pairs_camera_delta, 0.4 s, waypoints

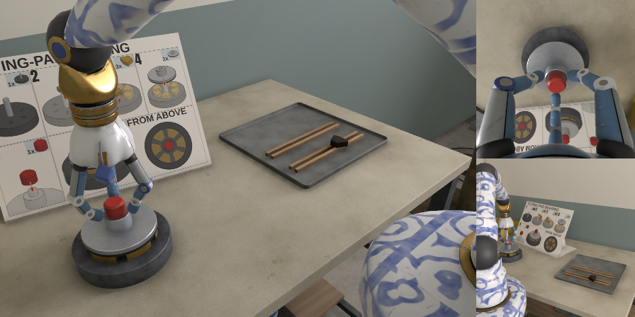R -192 69 608, -1 83 55, -98 -11 16, 43, tips 0 -29 146, 26 15 146, -25 15 146. Base. Camera 479, -3 -85 -53

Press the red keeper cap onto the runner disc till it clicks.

position x=-1 y=-25 z=-16 grip=+25 thumb thumb_x=+0 thumb_y=-15 thumb_z=+0 index index_x=+12 index_y=+7 index_z=+0 middle middle_x=-12 middle_y=+7 middle_z=+0 | base forward=+0 left=+0 turn_left=+0.0
